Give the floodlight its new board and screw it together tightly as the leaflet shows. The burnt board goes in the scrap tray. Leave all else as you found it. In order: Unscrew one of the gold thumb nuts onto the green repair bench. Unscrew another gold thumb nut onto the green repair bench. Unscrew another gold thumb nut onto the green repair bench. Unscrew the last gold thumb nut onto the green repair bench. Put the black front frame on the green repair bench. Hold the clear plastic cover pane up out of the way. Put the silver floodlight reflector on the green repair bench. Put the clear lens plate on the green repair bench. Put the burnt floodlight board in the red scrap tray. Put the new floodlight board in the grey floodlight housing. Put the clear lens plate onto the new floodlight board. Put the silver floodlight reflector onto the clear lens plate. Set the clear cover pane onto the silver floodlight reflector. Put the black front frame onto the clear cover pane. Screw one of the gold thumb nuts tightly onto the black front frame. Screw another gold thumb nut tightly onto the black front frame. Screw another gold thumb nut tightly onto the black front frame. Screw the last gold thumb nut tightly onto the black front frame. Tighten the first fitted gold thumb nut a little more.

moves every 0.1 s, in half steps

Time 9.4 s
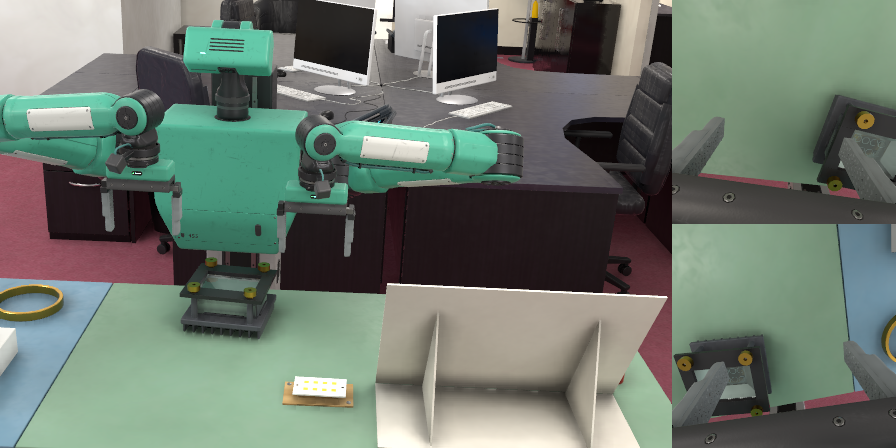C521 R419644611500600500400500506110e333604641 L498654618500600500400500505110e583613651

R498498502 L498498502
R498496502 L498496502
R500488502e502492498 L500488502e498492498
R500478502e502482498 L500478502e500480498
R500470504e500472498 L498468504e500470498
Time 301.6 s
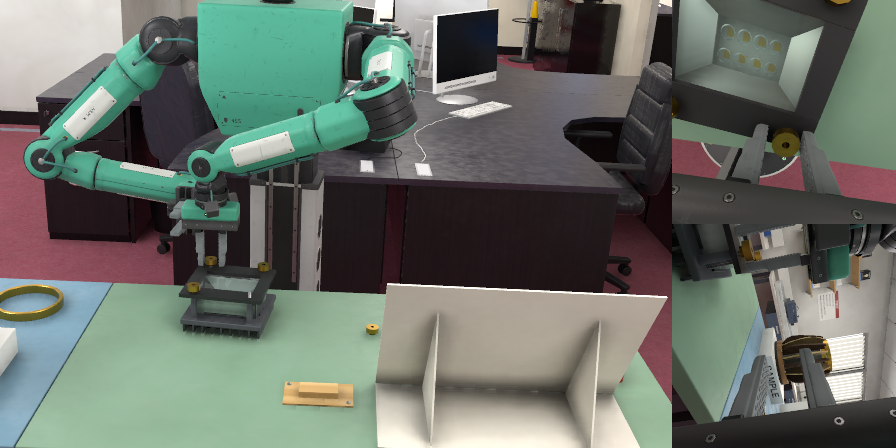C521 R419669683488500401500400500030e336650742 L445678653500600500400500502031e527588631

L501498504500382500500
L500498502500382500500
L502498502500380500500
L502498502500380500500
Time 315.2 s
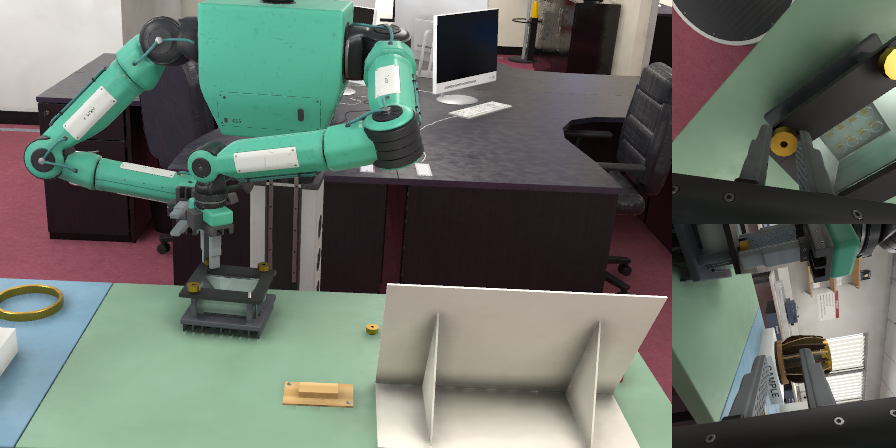C521 R419669683488500401500400500030e336650742 L445678653500600500547500412024e531600633

L504500501500620502500
L504500501500622500500
L504500501500620500500
L504500501500618500500
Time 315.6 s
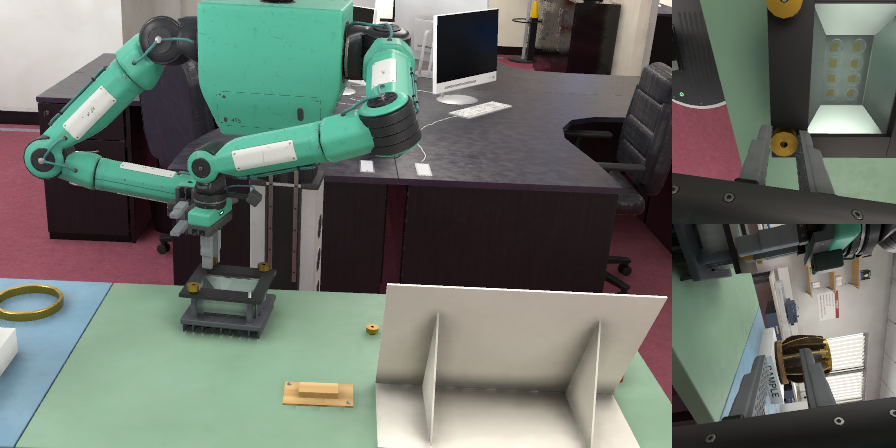C521 R419669683488500401500400500030e336650742 L445678653500600500460500409024e529594632

L504500501500620500500e486476498
L504500501500620500500
L504500501500620500500
L504500501500620500500
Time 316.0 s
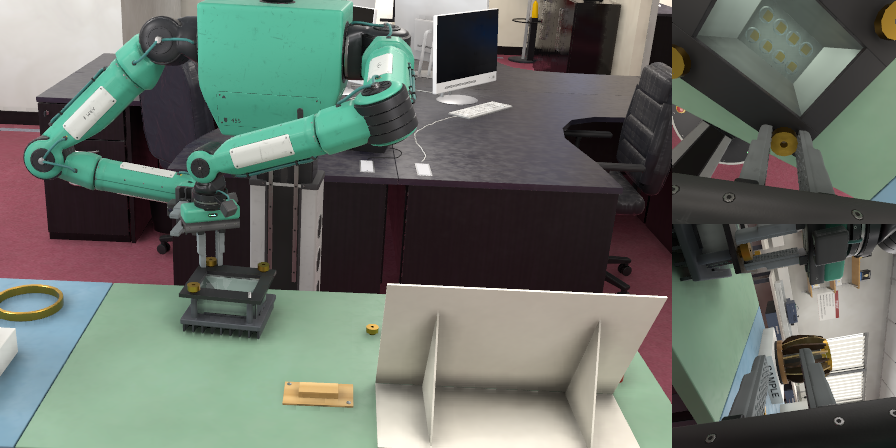C521 R419669683488500401500400500030e336650742 L445678653500600501403501474023e527589632

L504500501500620500500e488480500
L504500501500620502500
L504500501500620502500
L504500501500620500500
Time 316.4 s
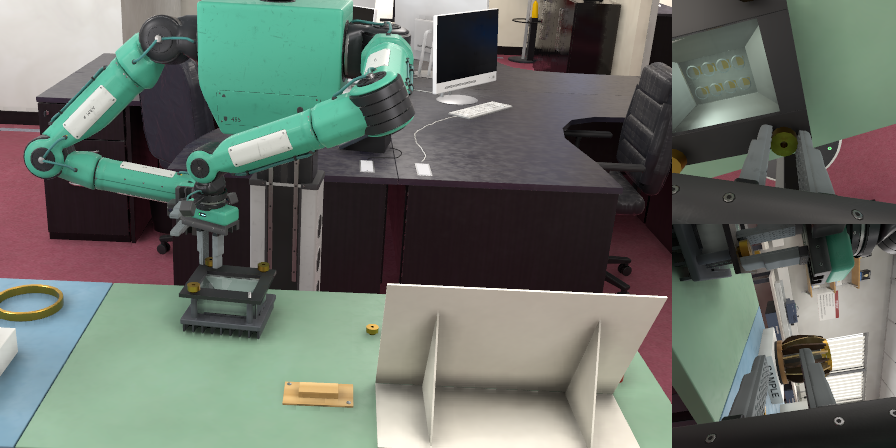C521 R419669683488500401500400500030e336650742 L444678653500600501420500559023e525585631

L506500501498612500500
L506500501498570500500
Le494494501
Re498502498
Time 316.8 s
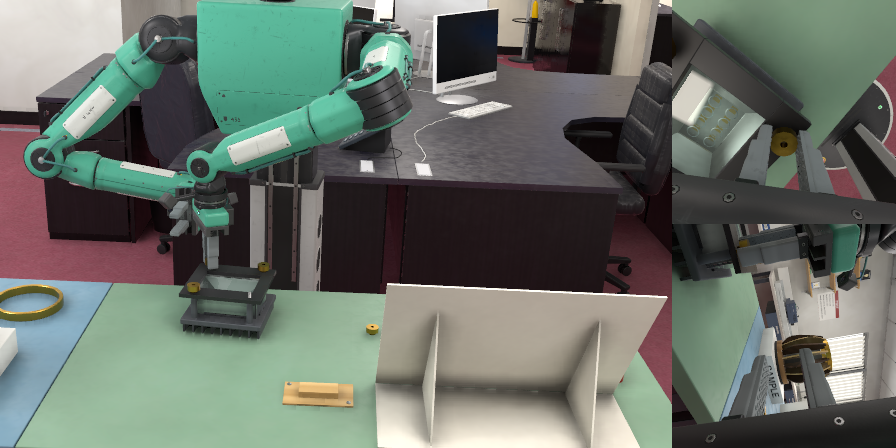C521 R419669683488500401500400500030e336649742 L444678653500600500462500592023e524583631

hold
hold
L506500501500450500510e502502500
L506500501500400498508
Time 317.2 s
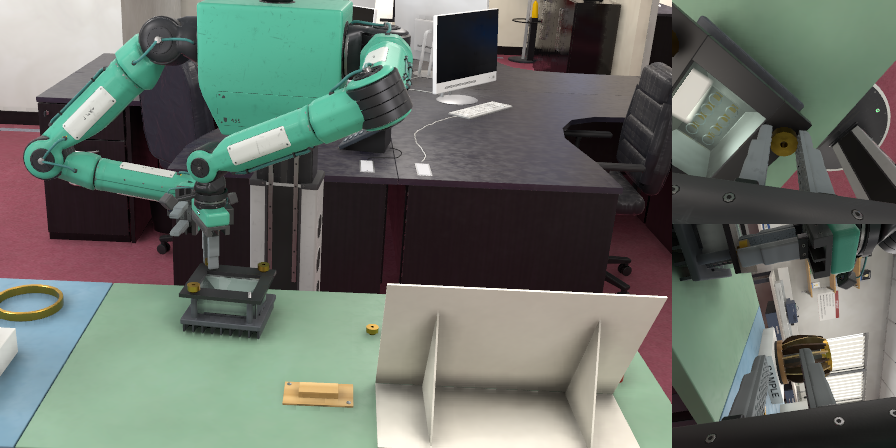C521 R419669683488500401500400500030e336650742 L444678653500600500450500587023e524583631

L506500501500378498500
L504500501500376500500
L504500501500378500500
L502498502500380500500
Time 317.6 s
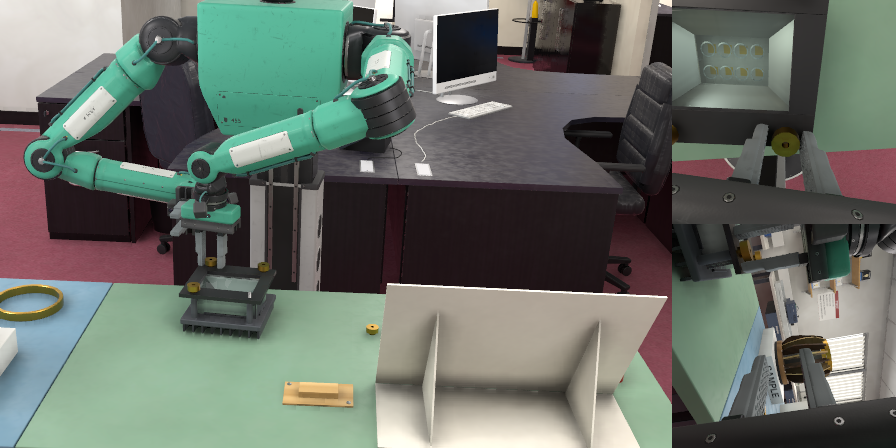C521 R419669683488500401500400500030e336650742 L445678653500600500401500515031e526587631

L500498502500380500500e508518501
L501500504500380500500
L500498502500380500500
L502498502500378500500
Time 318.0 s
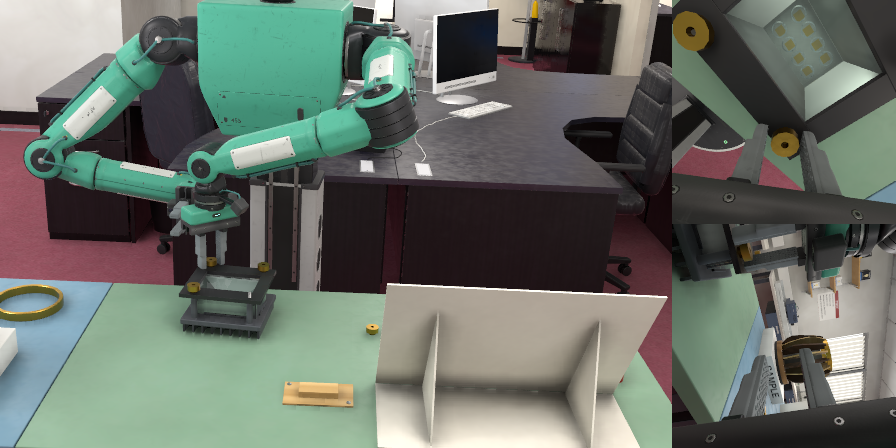C521 R419669683488500401500400500030e336650742 L445678653500600500420500440031e528592632

L504498501500380500500
L502498502500382500500e510522503
L502498502500380500500
L500498502500380500500
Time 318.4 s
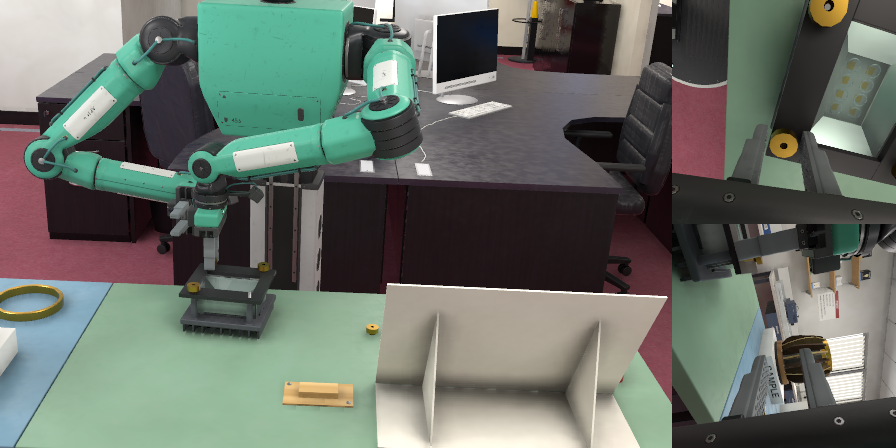C521 R419669683488500401500400500030e336650742 L445678653500600500508500400031e531597633

L502500502500380500500
L500498502500380500500
L502498502500378500500e505524505
L502498502500380498500
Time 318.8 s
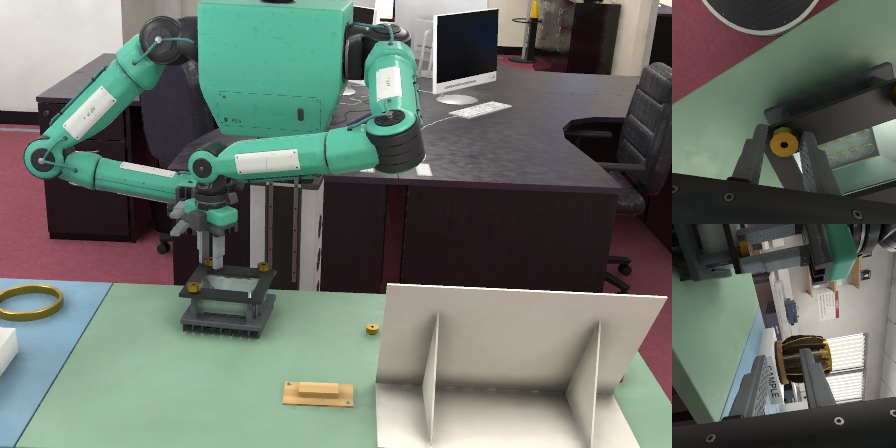C521 R419669683488500401500400500030e336650742 L445678653499600500583501445031e533603634

L502498502500380498500
L502500502500380500500
L502500502500380500500
L502498502500388500469
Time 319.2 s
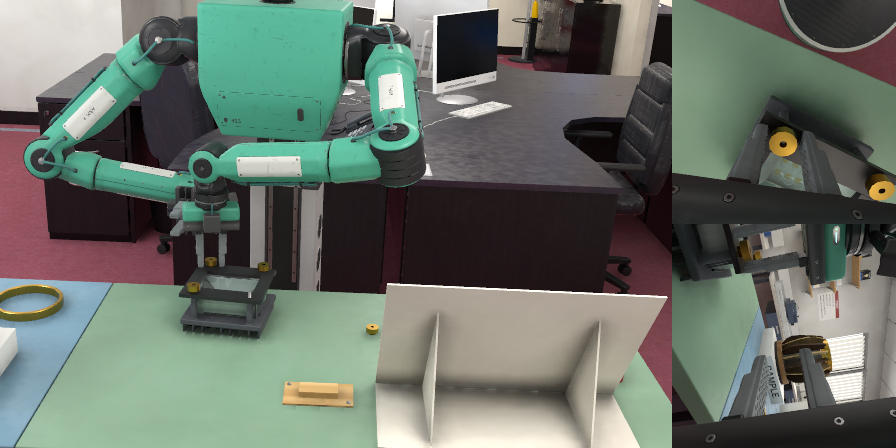C521 R419669683488500401500400500030e336650742 L445678653500600500595500530031e534611636

L502498502500430500500
L500498502500476500500
hold
L502498502500508500500
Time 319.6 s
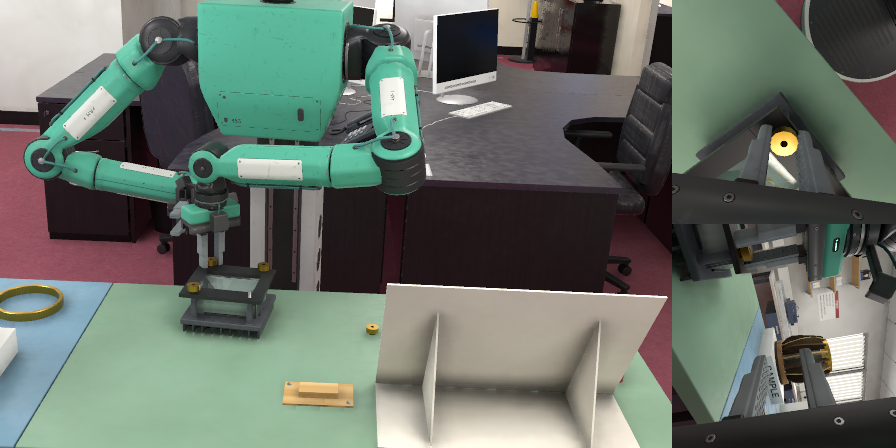C521 R419669683488500401500400500030e336650742 L445678653500600500581500558023e535614637

L502498502500550500500
L502500502500594500500
L502500502498616500500e490460487
L502500502498620500500
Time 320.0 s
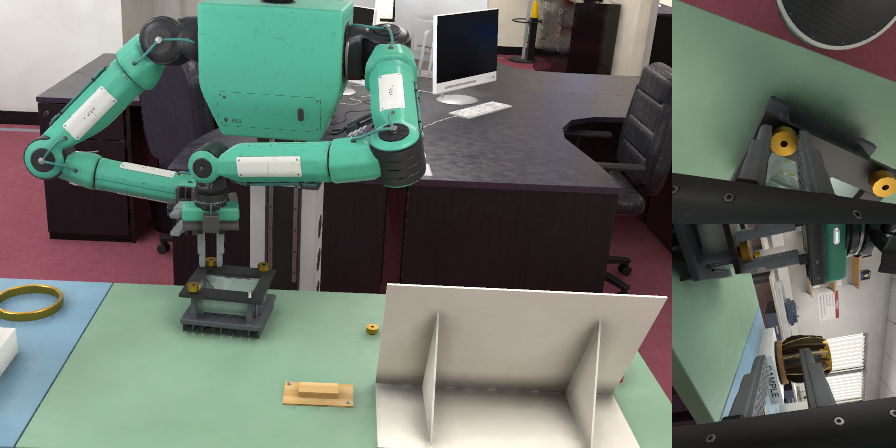C521 R419669683488500401500400500030e336650742 L445678653500600500599500515023e534609635

L502500502498620500500
L502500502500618500500
L502500502500620502500
L504500501500618502500e493466493
